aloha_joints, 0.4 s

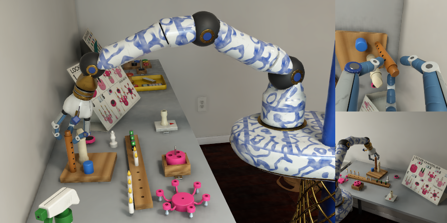R joints -33 55 -22 60 9 45 31, 728 217 152, 43 -3 -90, 88 -22 42, 39, tips 0 -25 147, 25 15 146, -24 14 147. Torso joints 519. Camera 246 1168 623, 16 -92 -37, -99 -16 -3
[-0.568, 0.958, -0.387, 1.042, 0.165, 0.778, 0.541, 0.27, 0.000, -0.025, 0.147, 0.025, 0.015, 0.146, -0.024, 0.014, 0.147, 0.519]

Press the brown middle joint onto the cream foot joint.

[-0.567, 0.970, -0.383, 1.056, 0.166, 0.752, 0.541, 0.17, 0.000, -0.017, 0.147, 0.019, 0.011, 0.146, -0.016, 0.010, 0.147, 0.519]
